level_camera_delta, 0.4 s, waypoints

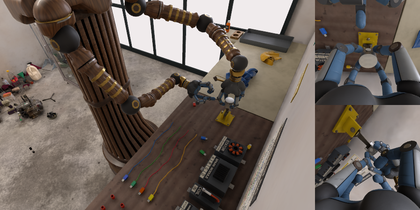R 284 859 876, 79 15 -59, 12 -99 -10, 14, tips 0 0 178, 34 0 132, 0 34 132, -34 0 132. L 373 859 831, 0 100 -1, -18 1 98, 51, tips 0 36 178, 34 0 178, 0 -35 178, -37 0 178. Base. Camera 1016, -6 71 70, 100 8 0

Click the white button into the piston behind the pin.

R445481495519501526501i500500501m500500500r500500501 L500491500500500500527t500513500i515500500m500486500r486500500 B500500500
